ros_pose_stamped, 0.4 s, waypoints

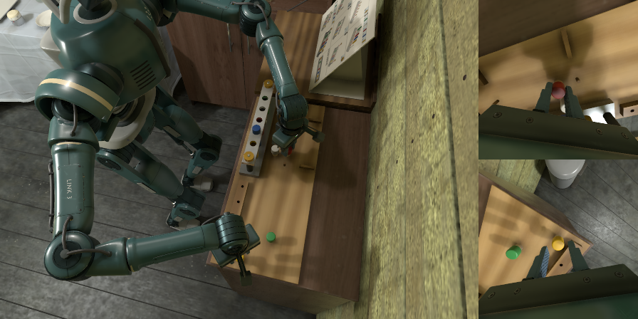R 440 -388 69, 0 0 -100, -71 -70 0, 38. L 512 -28 45, 0 0 -100, -51 -86 0, 24. Base. Camera 543 -554 917, -18 46 -87, 97 24 -7
right_pose: {position: {x: 0.4396, y: -0.3881, z: 0.0689}, orientation: {x: -0.923, y: 0.384, z: 0.001, w: 0.002}}
right_gripper: {position: 0.0377}
left_pose: {position: {x: 0.5117, y: -0.0283, z: 0.0451}, orientation: {x: 0.965, y: -0.264, z: -0.001, w: 0.001}}
left_gripper: {position: 0.0241}
base: {forward: 0.0000, left: 0.0000, turn_left: 0.000}

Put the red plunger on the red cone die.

right_pose: {position: {x: 0.4397, y: -0.3883, z: 0.0683}, orientation: {x: -0.924, y: 0.383, z: 0.000, w: 0.001}}
left_pose: {position: {x: 0.4996, y: -0.0210, z: 0.1051}, orientation: {x: 0.966, y: -0.257, z: 0.000, w: -0.002}}
left_gripper: {position: 0.0002}
base: {forward: -0.0002, left: 0.0003, turn_left: 0.000}
